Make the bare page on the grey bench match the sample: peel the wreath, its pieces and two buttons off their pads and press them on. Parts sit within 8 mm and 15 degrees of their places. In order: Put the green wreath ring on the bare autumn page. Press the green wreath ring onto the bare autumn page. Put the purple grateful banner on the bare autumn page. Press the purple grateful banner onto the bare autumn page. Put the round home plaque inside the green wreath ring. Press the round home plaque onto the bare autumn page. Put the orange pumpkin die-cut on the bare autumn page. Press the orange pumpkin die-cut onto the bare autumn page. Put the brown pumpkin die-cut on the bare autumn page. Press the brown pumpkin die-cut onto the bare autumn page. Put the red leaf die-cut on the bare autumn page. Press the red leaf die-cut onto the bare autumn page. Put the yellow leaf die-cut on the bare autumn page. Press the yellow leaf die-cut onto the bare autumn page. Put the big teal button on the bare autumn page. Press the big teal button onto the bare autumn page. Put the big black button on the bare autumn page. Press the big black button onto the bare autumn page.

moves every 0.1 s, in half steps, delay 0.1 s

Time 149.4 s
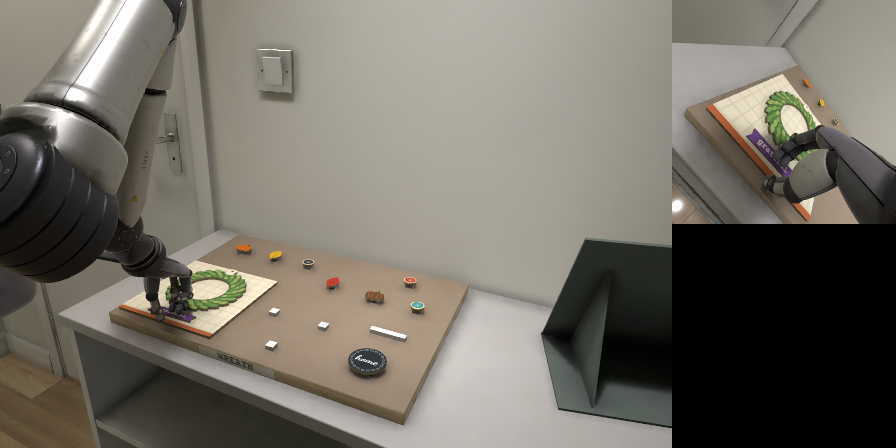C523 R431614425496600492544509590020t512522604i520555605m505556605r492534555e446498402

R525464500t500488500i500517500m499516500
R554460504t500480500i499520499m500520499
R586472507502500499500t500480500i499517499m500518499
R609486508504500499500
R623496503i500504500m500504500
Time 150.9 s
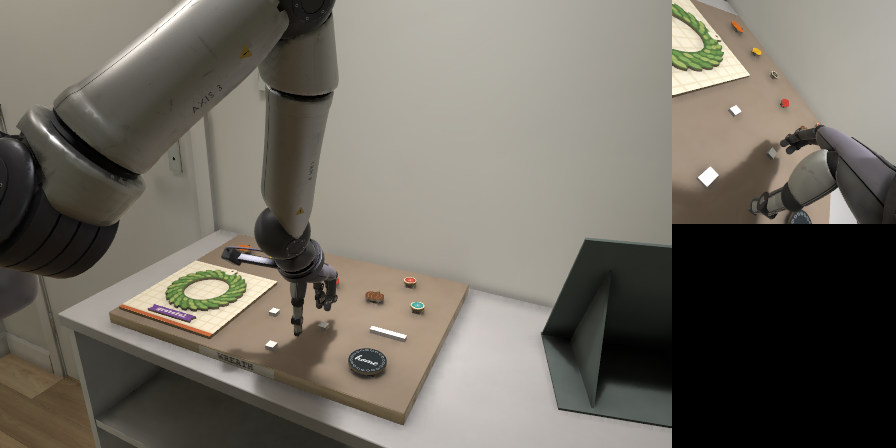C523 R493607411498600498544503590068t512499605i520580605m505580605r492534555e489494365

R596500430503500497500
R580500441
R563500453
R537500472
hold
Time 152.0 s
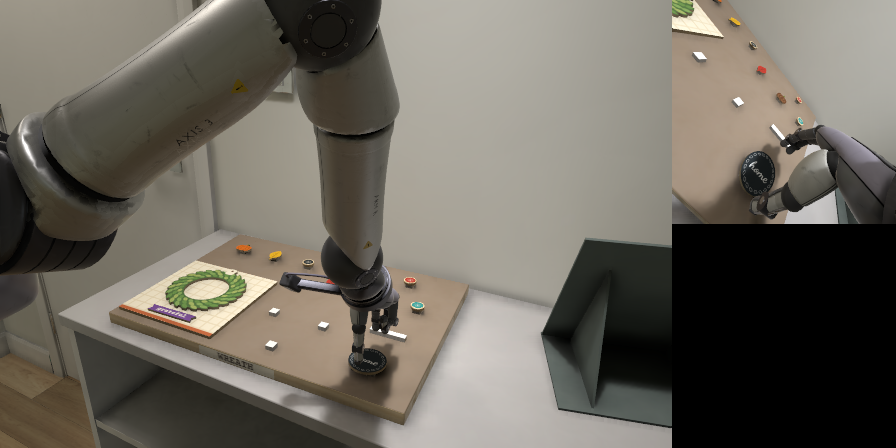C523 R513608397500600500544500590068t512499605i520580605m505580605r492534555e497499341

R497538503t500504500i500495500m500496500
R496526501t500505500i500494500m500495500
R496514501i500494500m500495500
Rt500505500i500494500m500495500
Rt500505500i500494500m500495500
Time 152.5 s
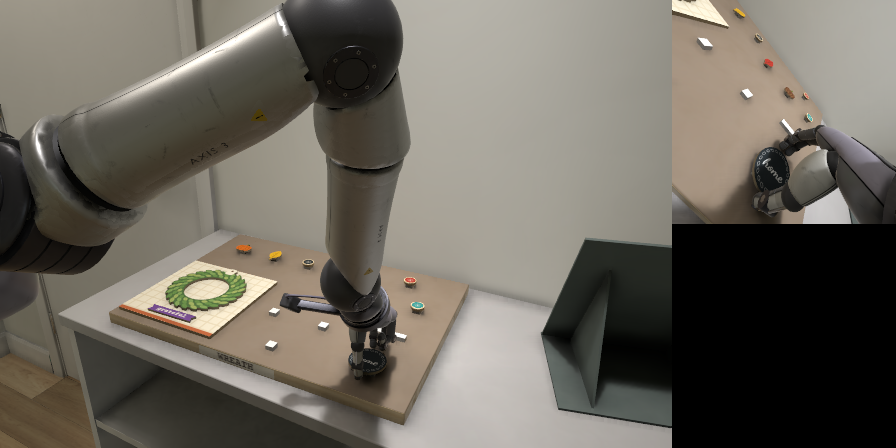C523 R512615398500600500544500590060t512503605i520575605m505575605r492534555e500505343

Ri500494500m500495500
Rt500499500i500495500m500495500
Ri500499500m500495500
Rm500495500
Rt500503500i500499500m501500500
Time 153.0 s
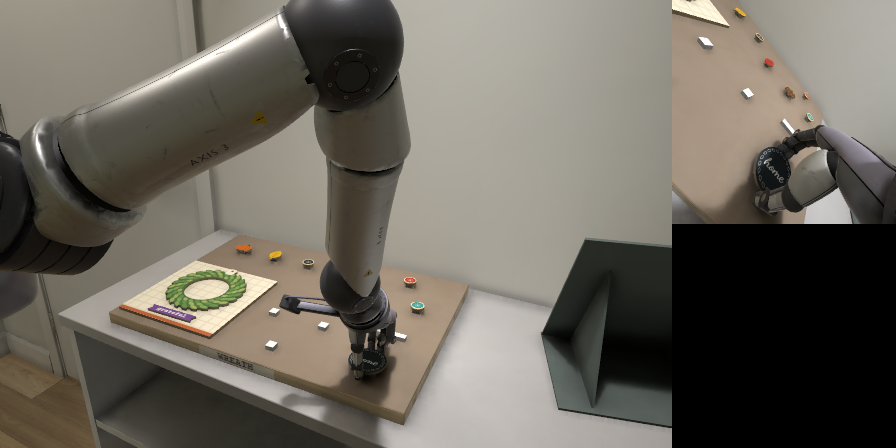C523 R512615398500600500544500590053t512503604i520569605m505569605r492534555e501505343

Rt501508500i500497500m500499499r500500499
Rt501511500i500495500m500497499r500500497
R496498501
R496498501i499495500m500495500
Rr500500498
Rt501510500r500500498
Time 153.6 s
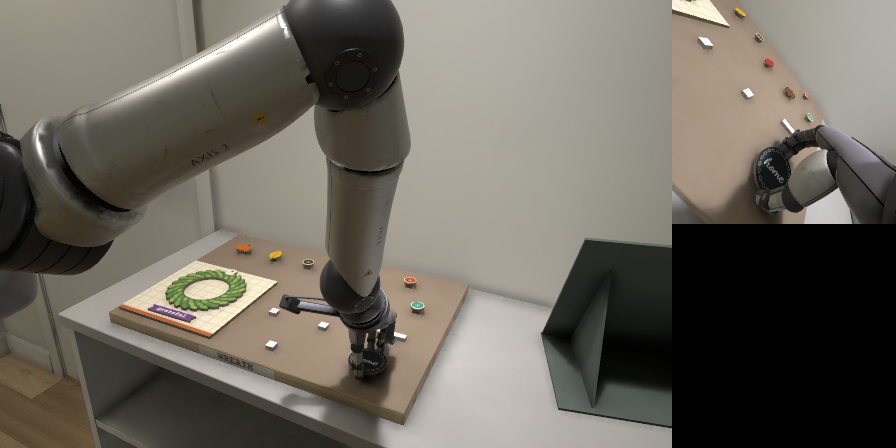C523 R512615398500600500544500590051t512505604i520568605m505568605r492534553e501505343

Rr500500498
hold
R498494501m500496499r500500498
R498482501
R492468509
R481458525r500501498
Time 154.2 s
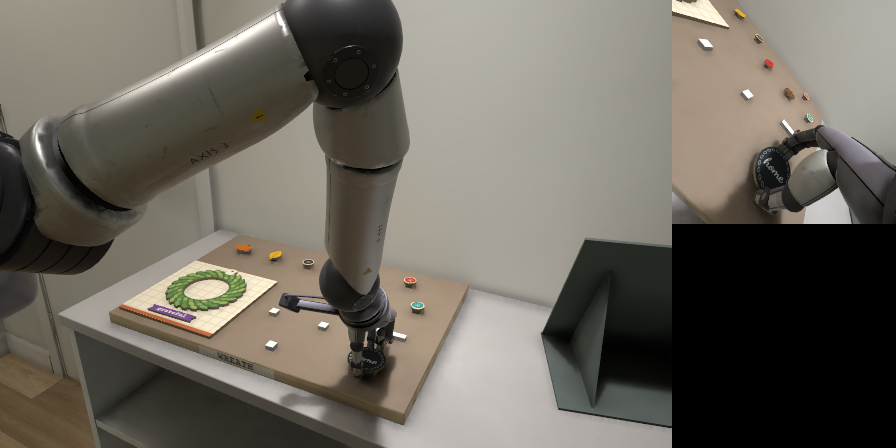C523 R512614398500600500544500590050t513505604i520568606m505568605r492534549e500504343

R464460553499500498500
R447474584e473472588
R429488602
R416496608r500501499
R405500603
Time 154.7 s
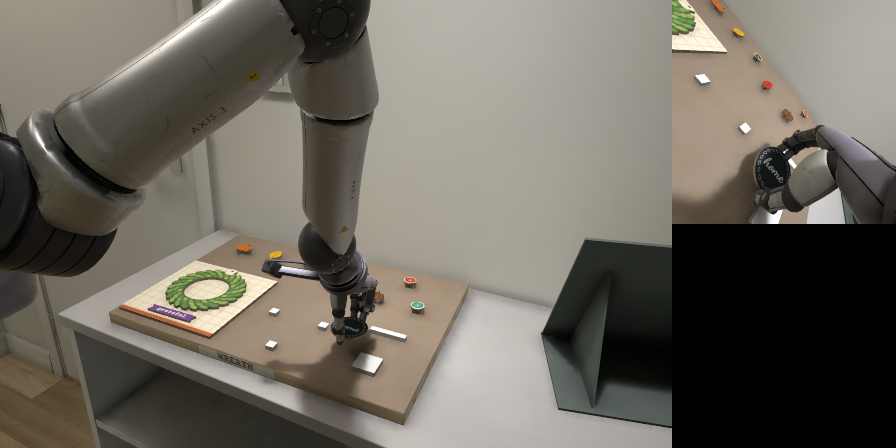C523 R504608410501600500544500590050t513505604i520568606m505568605r492535548e494497356

R393500594
R386500584
R378500574
R374500565
R371500557e409498579
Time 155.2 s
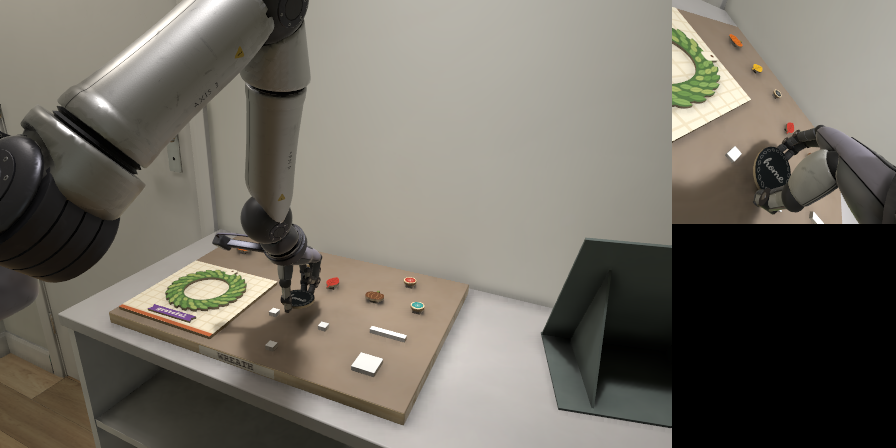C523 R482608430501600500544500590050t513505604i520568606m505568605r492536547e480495382

R370500553e402500568
R369500551e395502560
R375504548e395506552
R385508547e401512544
R404516541t499509500i500495499e425522536
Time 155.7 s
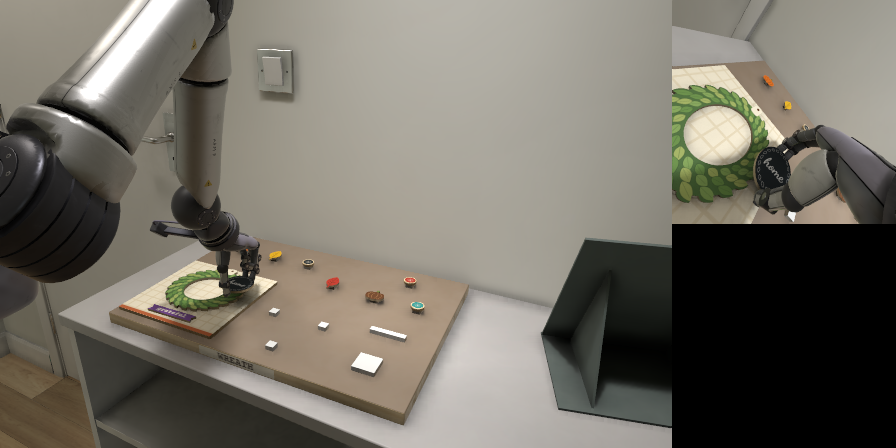C523 R455608443501600500544500590050t513505604i520568606m505568605r492536547e458495397

R427522535e460530532
R453520525e488530523
R475512514e502518512
Re504508505
hold
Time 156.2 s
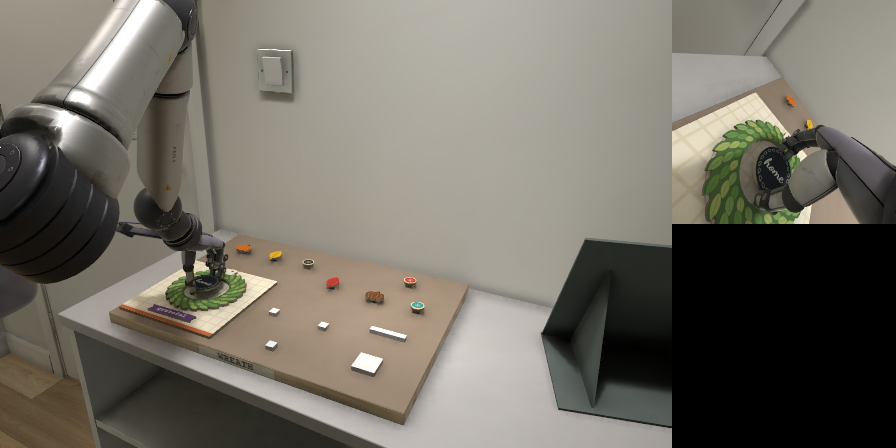C523 R440612450500600500544500590050t511505604i520568605m505568605r492536547e449501403

hold
Rt501510500
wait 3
R502498499
hold
hold
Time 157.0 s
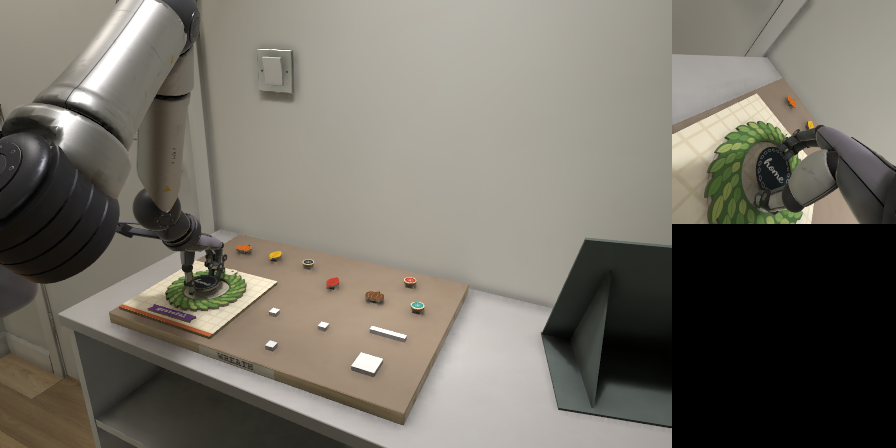C523 R440612450500600500544500590050t512505604i520568605m505568605r492536547e449501403

hold
hold
R498508501t502510500
R498516501t502507500i500496500m500497499
R498518501t500502500i500499500m500499500
Rt499499500i500501500m500501500
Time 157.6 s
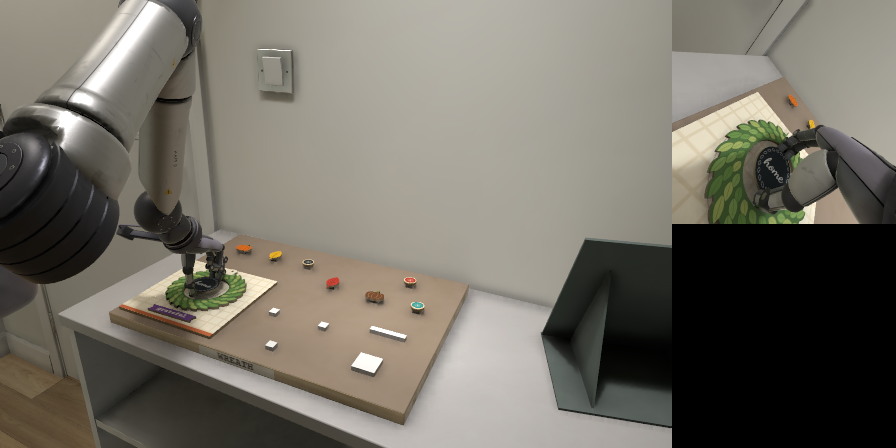C523 R440614450500600500544500590050t513505605i520568605m505568605r492536547e449502404

R499504498t499498500i500502500m500502500
Rt499497500i500503500m500504500
Ri500503500m500503500
Rt499496500
hold
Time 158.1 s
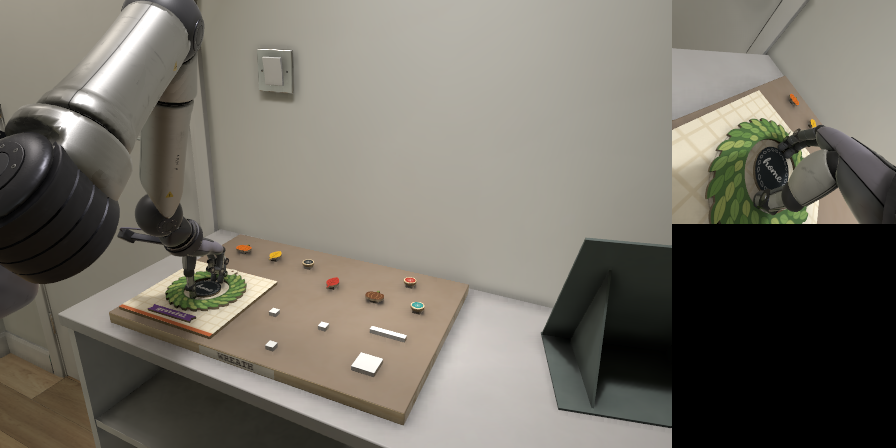C523 R440615450500600500544500590055t512504605i520571605m505571605r492536547e450503405

Rt499495499m500501500
R497496499t499494499
R497486499t499493499m500501500
R495478491497500503500
R489480478491500505500
R484486467487502506500t501501500i500503500m500503500r500499502
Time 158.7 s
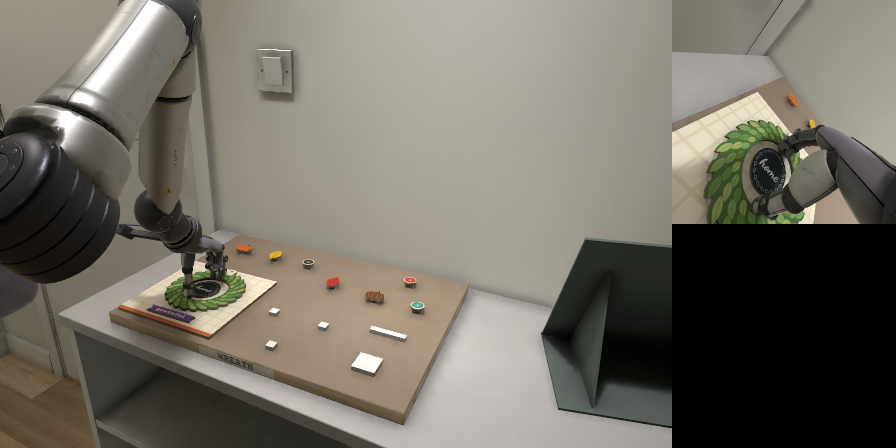C523 R440613449499600499544501590061t511498604i520572605m505572605r492536547e449501404

R479494460485502507500t501505500r500498505
R483502466489500505500t501506500m500502500r500498507
R489508478
R495512491r500500504
R497514499
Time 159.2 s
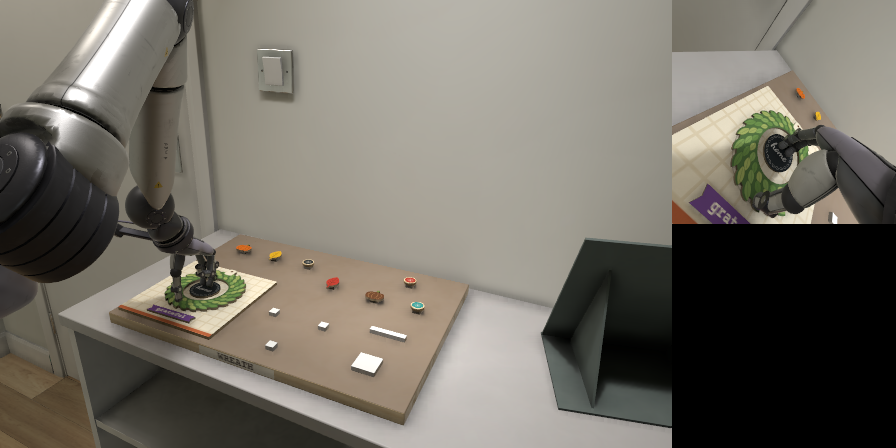C523 R437613442496600491544510589059t512503604i520575605m505575605r492534553e448498402

R500512500
R499510498498500501500r500500501
hold
Rm501501501
Ri499500501m501502501
hold
R497506499
R497494499
